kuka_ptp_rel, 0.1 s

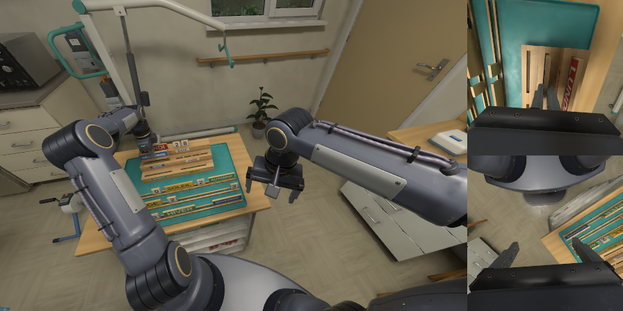R joints -29 16 23 100 -18 83 57, 309 -10 1025, 0 0 -100, 0 100 0, 110. L joints 39 34 8 65 -22 71 -87, 470 548 866, 0 0 -100, 86 51 0, 7. Torso joints 418. Base. Camera 50 24 1432, 66 19 -72, 27 -96 0

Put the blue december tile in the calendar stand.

L: PTP_REL {A1 0.05, A2 0.15, A3 -0.04, A4 0.20, A5 -0.03, A6 -0.36, A7 0.05}
L: GRIP(0.0)
